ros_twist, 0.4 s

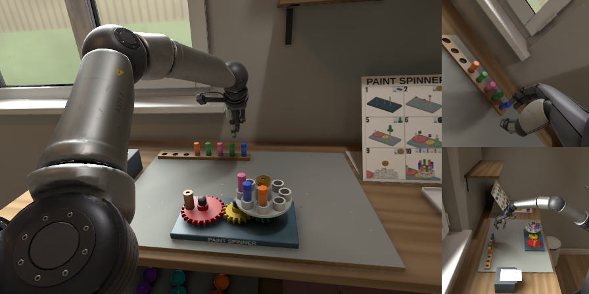R 545 -486 139, -1 0 -100, 91 -42 -1, 29, tips 12 19 105, 20 60 106, 5 60 105, -8 34 55. Base. Camera -146 -245 435, 87 -25 -43, -30 -95 -6

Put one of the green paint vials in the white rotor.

twist: {linear: {x: 0.088, y: -0.030, z: -0.086}, angular: {x: 0.02, y: 0.00, z: 0.06}}
gripper: {position: 0.029}
thumb: {thumb_x: 0.000, thumb_y: 0.000, thumb_z: 0.000}
index: {index_x: 0.000, index_y: 0.000, index_z: 0.000}
middle: {middle_x: 0.000, middle_y: 0.000, middle_z: 0.000}
ring: {ring_x: 0.000, ring_y: 0.000, ring_z: 0.000}
cmd_vel: {linear: {x: 0.000, y: 0.000}, angular: {z: 0.000}}
